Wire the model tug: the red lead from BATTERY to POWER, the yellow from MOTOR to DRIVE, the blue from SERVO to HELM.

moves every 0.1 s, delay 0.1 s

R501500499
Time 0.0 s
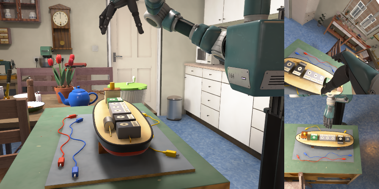C511 R486486442500600500401500489096t515488623i521606624m504606625r487607622l472604602e518462523

R501497499
R501490499e500492501
R502481499e500482501
R502474498e500476501
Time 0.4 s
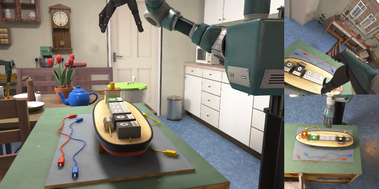C511 R486483442501600500401501489096t515488623i521606624m504606625r487607622l472604602e519461523

R502472499e500476500
R501473499e500477500
R501476499e500478501
R501481499e500479502
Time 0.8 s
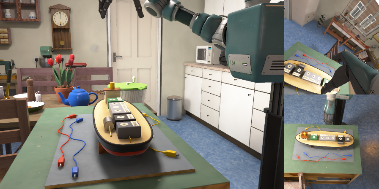C511 R486472442501600500401501489096t515488623i521606624m504606625r487607622l472604602e519451523

R502488499e500485502
hold
hold
hold
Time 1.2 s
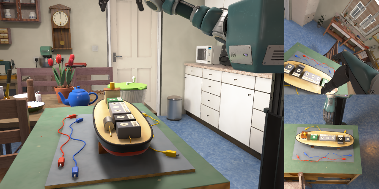C511 R486468442501600500401501489096t515488623i521606624m504606625r487607622l472604602e519445523

hold
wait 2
Ri499500500m500491500r500498500
Ri497500500m500470494r500475500l501490505
Ri495500500m501447474r501445484l504460505
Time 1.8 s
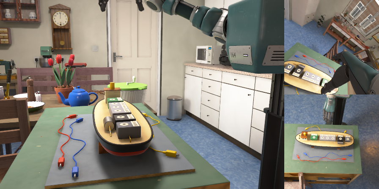C511 R486468442501600500401501489096t515488623i521606624m504604625r487606622l472604602e519445523

Ri495500500m502450454r502441458l507438483
Rm502471457r502463446l506449456
Rr501488463l503477457
Rr501499485l500498474
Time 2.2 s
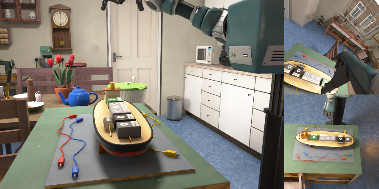C511 R486468442501600500401501489072t515488623i515605624m506545582r489541582l478541586e519445523

Rr500501497l500500494
Rr500500498l501500498
Rr500500499l501500498
hold
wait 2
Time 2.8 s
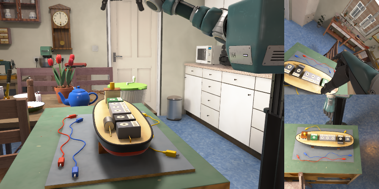C511 R486468442501600500401501489072t515488623i515605624m506544574r490540566l479539560e519445523

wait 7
R500505497499500500500t500505502i500489502
R499512495496499500500t500511502i500483502
R496524491493499499500t500511501i500484501
R493534488490498498500t500512500i500489500
R491544485487498498500t500510500i500489500
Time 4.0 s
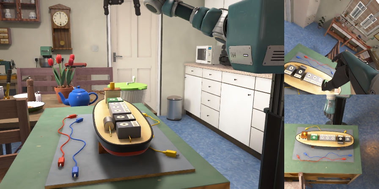C511 R485473440501600495401500488054t515497625i515590626m506544574r490540566l479539560e518448525

R490550483485497498500t500511500i500489500e495538515
R490553482484497498500t500511500i500489500e497539515
R490553482483497498500t500510500i500488500
R490553482483497497500t500510500i500494500
